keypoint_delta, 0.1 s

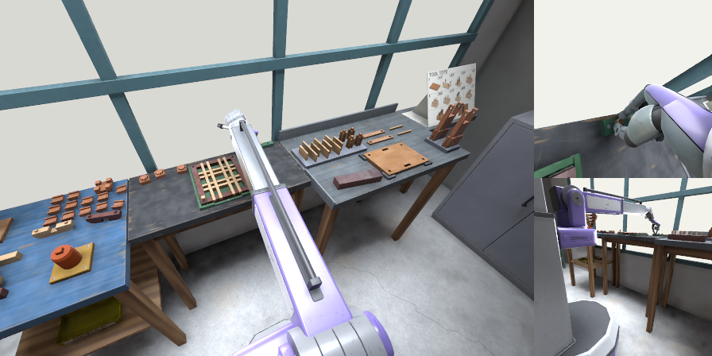R -100 632 910, 0 100 0, 36 0 93, 0, tips 15 39 121, 15 64 122, 7 33 77, -8 28 68, -16 30 59. Base. Camera 1487, 0 68 73, 100 0 0

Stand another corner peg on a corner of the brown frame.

R500493500t501508497i502492499m500499496r500500496l500501499 B500500500
